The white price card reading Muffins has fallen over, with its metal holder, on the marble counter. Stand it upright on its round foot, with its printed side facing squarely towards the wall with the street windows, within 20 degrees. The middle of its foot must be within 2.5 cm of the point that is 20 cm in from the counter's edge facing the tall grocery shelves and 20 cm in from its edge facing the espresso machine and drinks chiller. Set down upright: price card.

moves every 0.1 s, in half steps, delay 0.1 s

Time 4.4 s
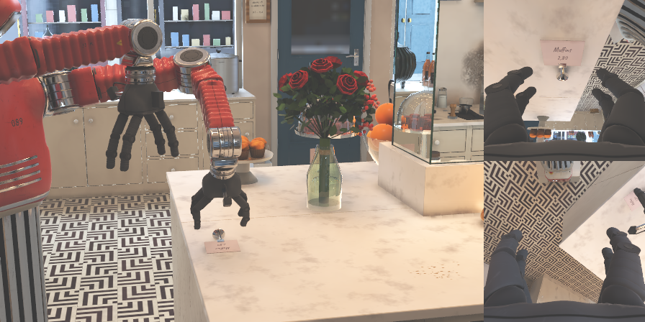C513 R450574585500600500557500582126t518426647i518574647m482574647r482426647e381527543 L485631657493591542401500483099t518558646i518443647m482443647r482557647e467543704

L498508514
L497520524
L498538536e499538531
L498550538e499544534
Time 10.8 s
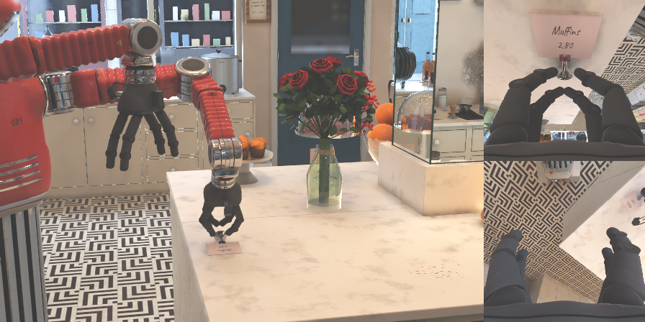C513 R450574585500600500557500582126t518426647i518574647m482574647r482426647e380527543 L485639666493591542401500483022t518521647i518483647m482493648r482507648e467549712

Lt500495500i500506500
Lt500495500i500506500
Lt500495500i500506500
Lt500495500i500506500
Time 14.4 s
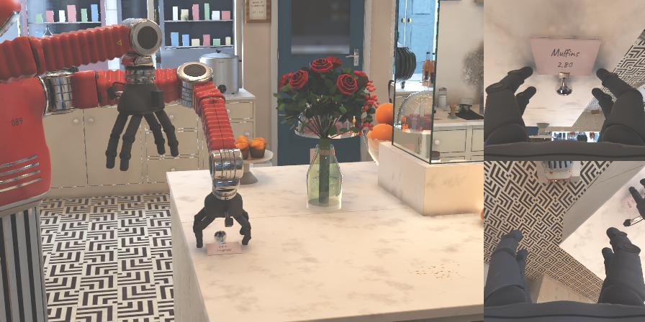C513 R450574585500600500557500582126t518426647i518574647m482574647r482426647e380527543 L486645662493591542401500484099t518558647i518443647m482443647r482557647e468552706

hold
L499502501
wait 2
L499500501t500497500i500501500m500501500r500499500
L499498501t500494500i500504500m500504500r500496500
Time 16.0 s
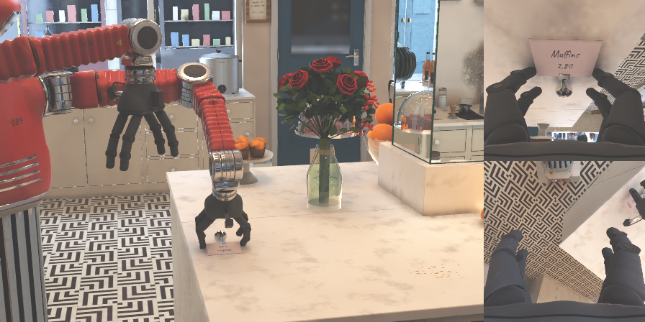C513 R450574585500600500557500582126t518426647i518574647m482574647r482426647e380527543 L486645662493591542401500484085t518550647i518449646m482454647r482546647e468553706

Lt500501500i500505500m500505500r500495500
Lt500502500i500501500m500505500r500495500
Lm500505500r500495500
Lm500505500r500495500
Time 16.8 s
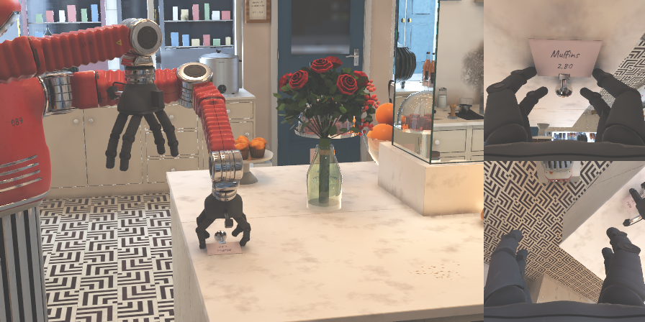C513 R450574585500600500557500582126t518426647i518574647m482574647r482426647e380527543 L486645662493591542401500484085t518551647i518450646m482465647r482535647e468553706

Lm500505500r500495500
Lm500505500r500495500
Lm500505500r500495500
Lm500506500r500494500
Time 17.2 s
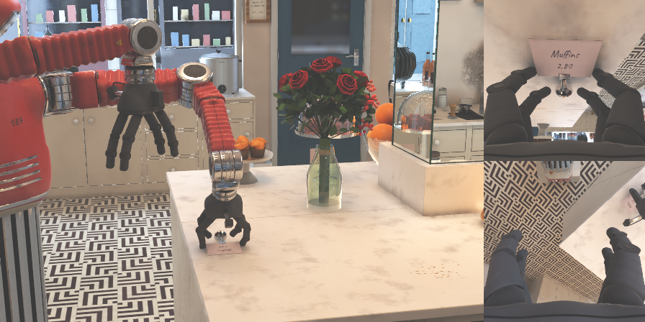C513 R450574585500600500557500582126t518426647i518574647m482574647r482426647e380527543 L486645662493591542401500484085t518551647i518450646m482470647r482530647e468553706

Lm500506500r500494500
Lm500506500r500495500
Lm500506500r500494500
Lm500506500r500494500
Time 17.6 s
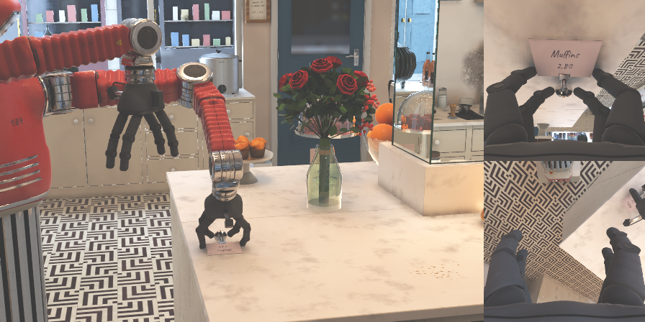C513 R450574585500600500557500582126t518426647i518574647m482574647r482426647e380527543 L486645662493591542401500484085t518551647i518450646m482477647r482523647e468553706

Lm500506500r500494500
Lt500495500i500504501m500504499r500497499
Lt500491500i500510501m500509497r500492497
Lt500488500i500515500m500514495r500487495
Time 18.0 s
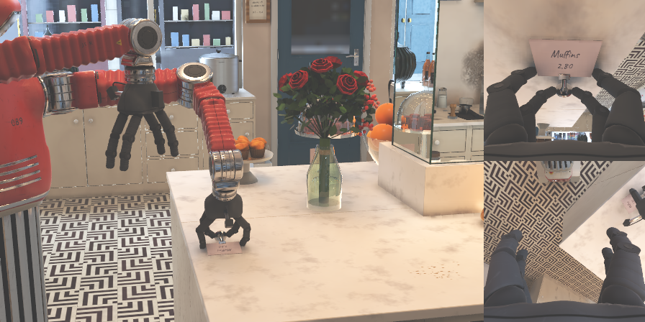C513 R450574585500600500557500582126t518426647i518574647m482574647r482426647e380527543 L486645662493591542401500484083t518549647i518450647m482479647r482521647e468553706

Li500517499m500515494r500486494
Lr500487495
L497494500t500491499
L497486500i500515500
L500474500
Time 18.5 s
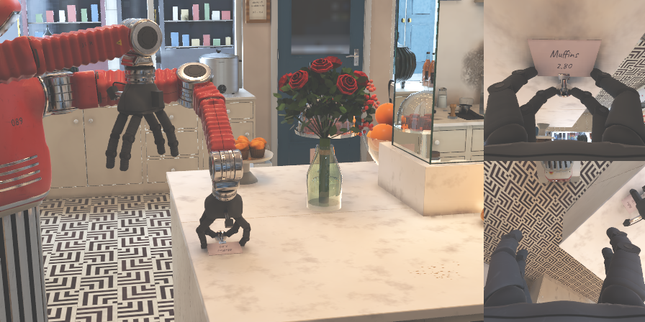C513 R450574585500600500557500582126t518426647i518574647m482574647r482426647e380527543 L486645662493591542401500484080t518547647i518451646m482480647r482519646e468553706

L500468500
L499468501
L499472501
L499482501
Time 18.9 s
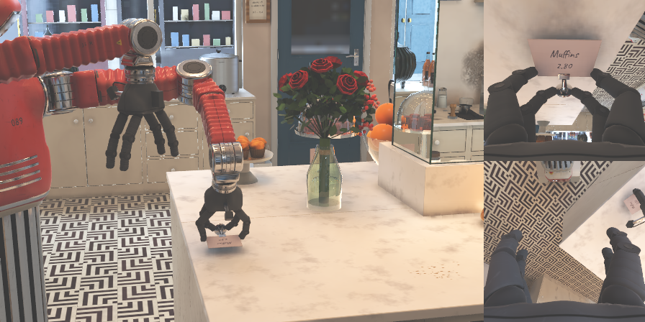C513 R450574585500600500557500582126t518426647i518574647m482574647r482426647e380527543 L486640662493591542401500484080t518547646i518451647m482480647r482519646e467550708

hold
hold
hold
L505492491491500498500
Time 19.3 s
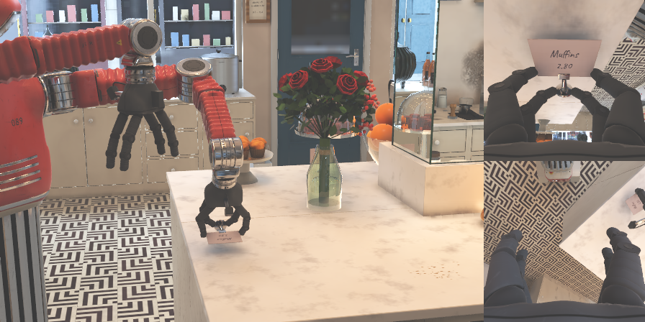C513 R450574585500600500557500582126t518426647i518574647m482574647r482426647e380527543 L486638662493591542401500484080t518547646i518451647m482480647r482519646e467550708

L512484484481500497500
L523480475470500495500
L528480469466500493500
L532480461463500494500
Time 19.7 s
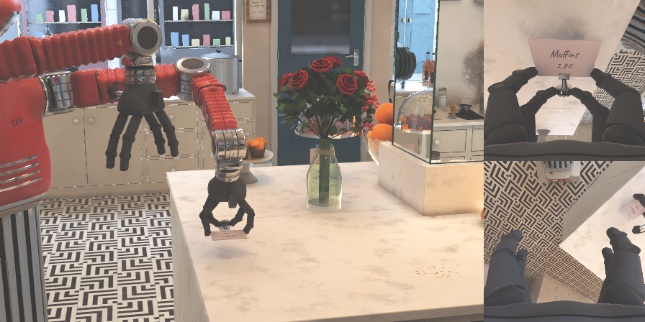C513 R450574585500600500557500582126t518426647i518574647m482574647r482426647e380527543 L490635657496596527401500484080t518547646i518451647m482480647r482519646e466549712

L533480457463500494500
L536484457463500494500e491500522
L537486455461500492500
L538488454461500492500
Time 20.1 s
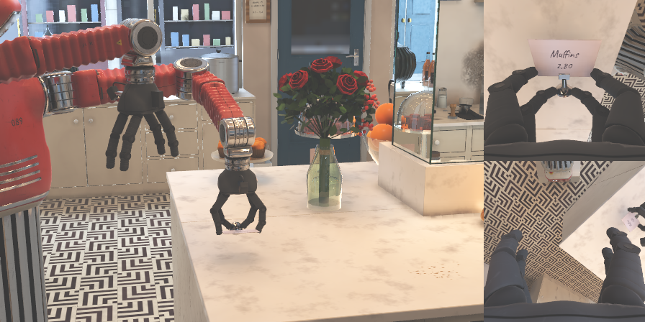C513 R450574585500600500557500582126t518426647i518574647m482574647r482426647e380527543 L497632647500600501401500484080t518547646i518451647m482480647r482519646e465549718

L536490454461500492500t500490500i500515499m500513495r500488496
L536494454461500492500
L536496454461500492500
L534496456463500494500
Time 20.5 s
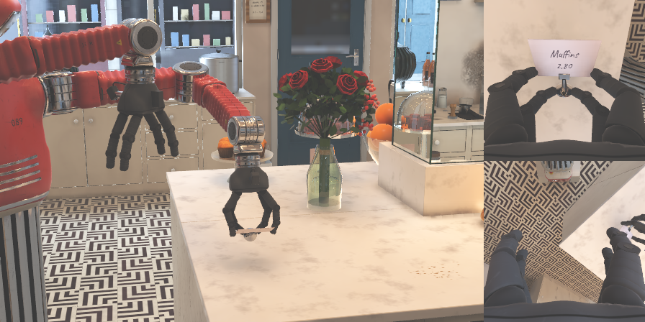C513 R450574585500600500557500582126t518426647i518574647m482574647r482426647e380527543 L506631636505596473401500484080t518547646i518451647m482480647r482519646e464552721

L533498457463500494500
L533502457461500492500
L530504460461500492500
L528506463461500492500
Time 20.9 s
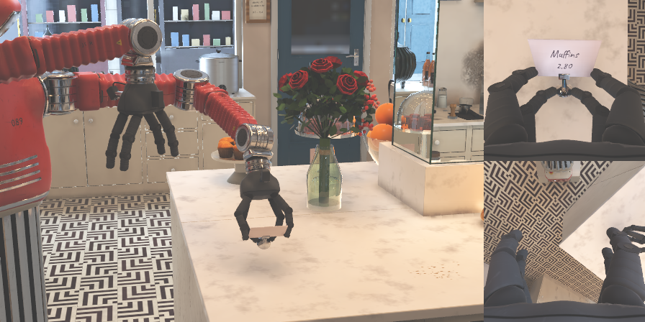C513 R450574585500600500557500582126t518426647i518574647m482574647r482426647e380527543 L513631626509585448401501484080t518547646i518451647m482480646r482519646e464557722

L525508466461500492500
L522510466460500494500
L520514469460500494500
L518516473461500492500
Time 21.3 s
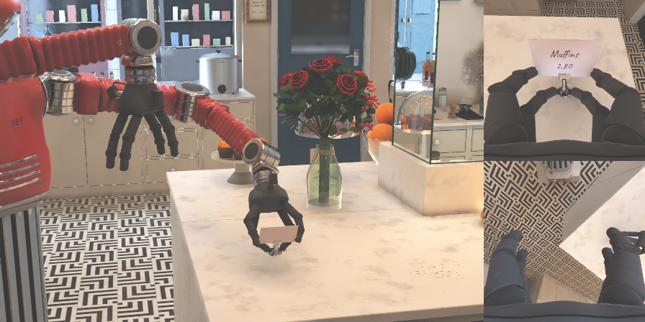C513 R450574585500600500557500582126t518426647i518574647m482574647r482426647e380527543 L519633618512567427401500484080t518547646i518451647m482480646r482519646e463566722

L516516476464500492500
L512516481466500493500
L509516484468500493500
L506514487473500494500e468590485
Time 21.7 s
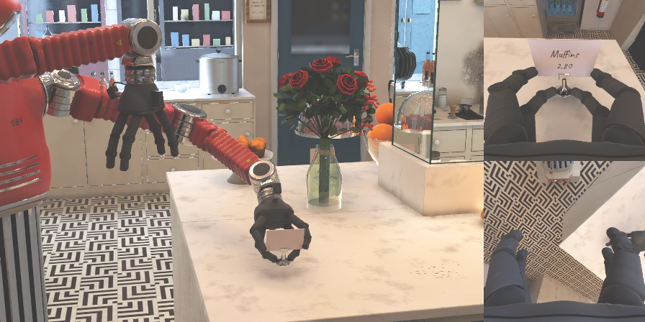C513 R450574585500600500557500582126t518426647i518574647m482574647r482426647e380527543 L522636612515546412401500484080t518547646i518451647m482480646r482519646e460581720

L502510491477500496500e461594481
L501510496481500497500i500514499m500513496r500489497e458590475
L503508497486498495500e459582468
L504514496491498498500e464568465
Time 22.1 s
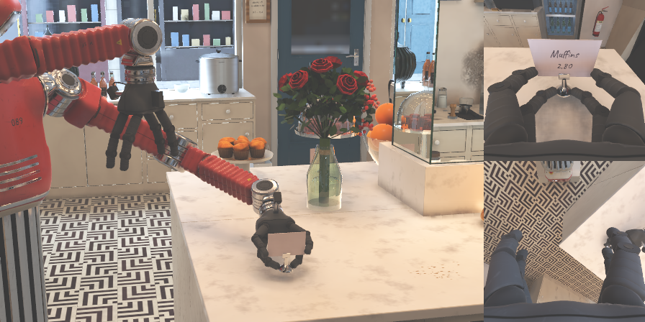C513 R450574585500600500557500582126t518426647i518574647m482574647r482426647e380527543 L523639610515532406401501484080t518547646i518451646m482480647r482520646e452600716

L504516498e473552465
L501516499497500500500e480536471
L500512500e486522480
L499506499e491514486
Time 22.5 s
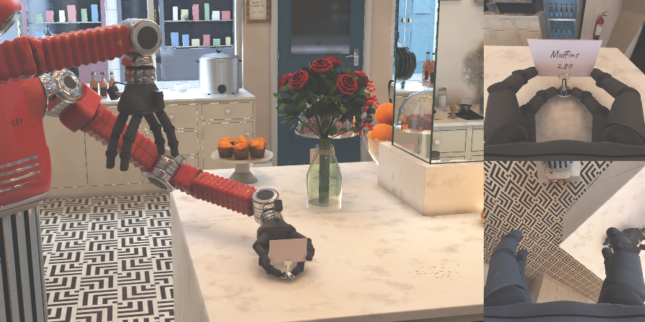C513 R450574585500600500557500582126t518426647i518574647m482574647r482426647e380527543 L524643610516529406401500484080t518548646i518451646m482480647r482520647e446611709

L499502501e494508492
hold
L499498501
hold
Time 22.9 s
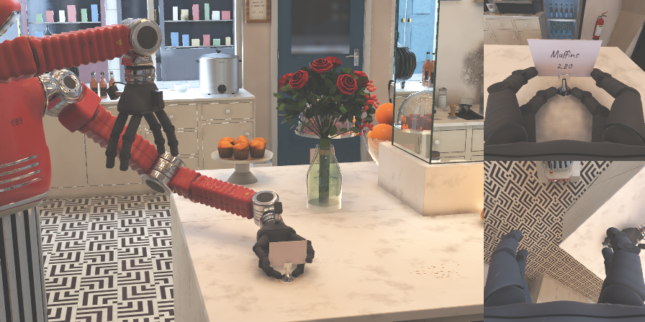C513 R450574585500600500557500582126t518426647i518574647m482574647r482426647e380527543 L524644610516528405401501483080t518547646i518451646m482480647r482520647e445613707

hold
Lt500495500i500508500m500507498r500494498
Lt500499500i500501500m500501500r500499500
Lt500501500i500499500m500499500r500501500
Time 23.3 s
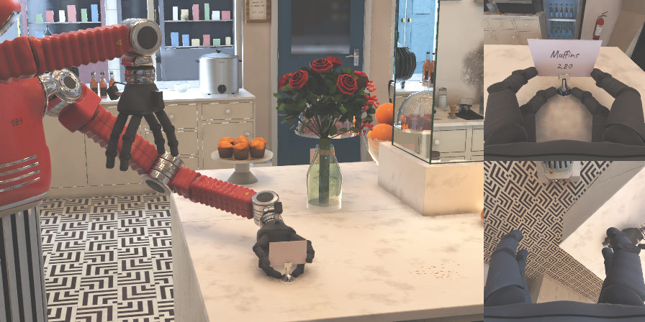C513 R450574585500600500557500582126t518426647i518574647m482574647r482426647e380527543 L524644610516528405401501483081t518548646i518451646m482480647r482520647e445613707

hold
Lt500501500i500499500m500499500r500501500
Lt500501500r500502500
Lt500505500i500496500m500496500r500506500
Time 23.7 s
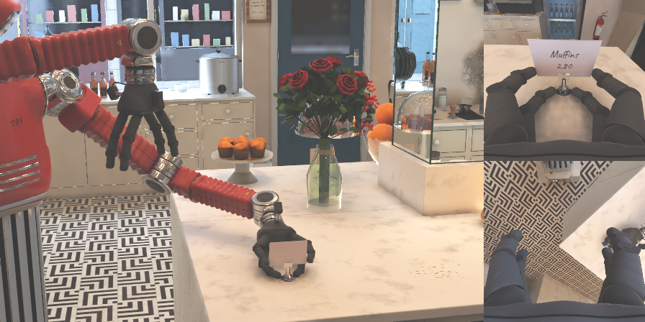C513 R450574585500600500557500582126t518426647i518574647m482574647r482426647e380527543 L524644610516528406401501483084t518549646i518449646m482478647r482520647e445613707

Lt500507500i500493500m500487499r500514500
Lt500509500i500490500m500478498r500524499
Lt500510500i500489500m500470497r500532498
Lt500510500i500489500m500465496r500537496
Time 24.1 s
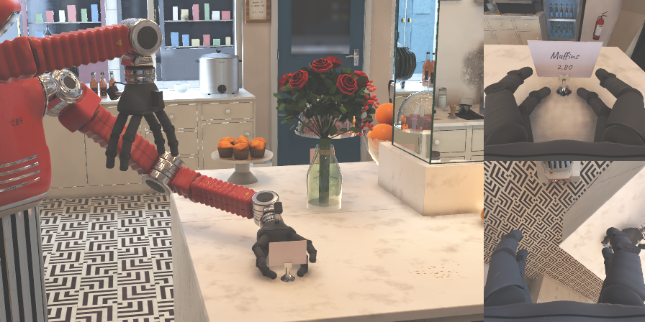C513 R450574585500600500557500582126t518426647i518574647m482574647r482426647e380527543 L524644610516528406401501483100t518557647i518441646m482464646r482534646e445613707

Lt500510500i500490500m500475499r500539494
Li500494500m500488501r500532493
Lt500503500i500498500m500499502r500521495
Lt500499500i500501500m500503502r500509498
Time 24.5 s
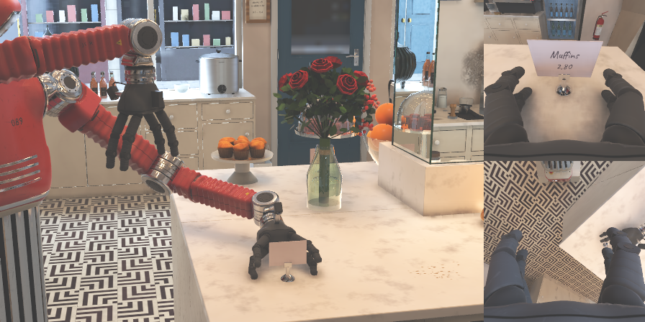C513 R450574585500600500557500582126t518426647i518574647m482574647r482426647e380527543 L524644610516529406401500483123t518569647i518430646m482436645r482576641e445613707

Lt500497500i500503500m500504502r500488505
Lt500496500i500503500r500481507
Lt500496500i500503500m500503501r500481506
Lt500497500i500502500m500503501r500487504
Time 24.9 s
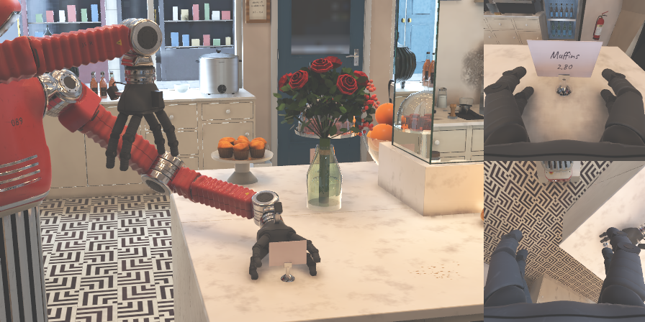C513 R450574585500600500557500582126t518426647i518574647m482574647r482426647e380527543 L524644610516529406401501483116t518565647i518433646m482439647r482569644e445613707

Lt500497500i500503500r500490502
Lt500498500r500492502
Lt500498500i500503500m500501500
Li500503500
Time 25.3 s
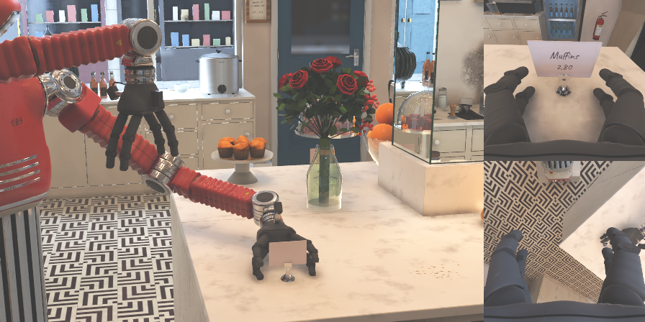C513 R450574585500600500557500582126t518426647i518574647m482574647r482426647e380527543 L524644610516529406401500483109t518562647i518437647m482441647r482559647e445613707

Lt500499500
L499498504r500498500
L497494516m500499499
L495488530r500499500
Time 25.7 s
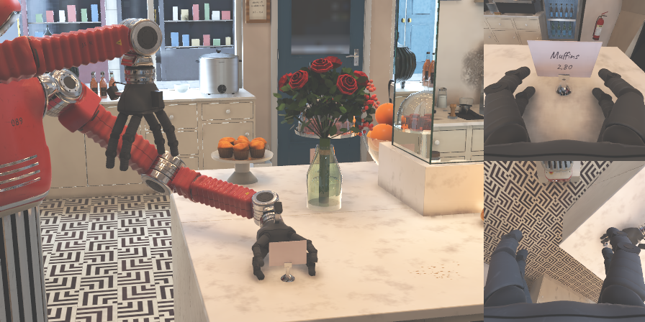C513 R450574585500600500557500582126t518426647i518574647m482574647r482426647e380527543 L524644610516529406401500483106t518560647i518439647m482441647r482558647e445613708

L490476544r500501500
L489462554m500499500r500503500
L488446559r500503499
L489440554
